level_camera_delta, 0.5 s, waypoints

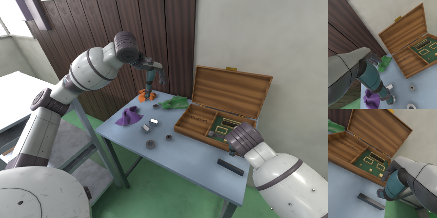R 278 593 440, 5 100 7, 58 -9 81, 17, tips 22 30 153, 23 81 154, 9 54 92. L -67 375 656, 0 100 0, -52 0 -86, 119, tips 22 14 152, 30 -130 154, 6 -130 154. Base. Camera 1554, -5 61 79, 100 8 0

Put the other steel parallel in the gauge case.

R489507470501503499501t500501500i500503501m500500501 L500500500
